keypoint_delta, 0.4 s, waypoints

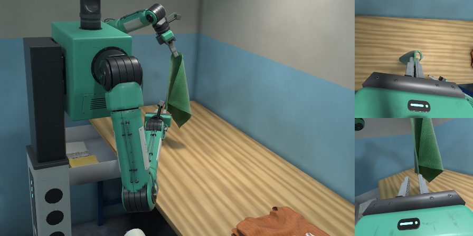R -33 657 1699, 8 2 100, 100 -2 -8, 24. L 17 424 1857, 48 87 14, 30 0 -96, 3. Base. Camera 1696, 2 37 93, 100 -6 0

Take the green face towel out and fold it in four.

R504506511 L500500500499500504501500496 B500500500
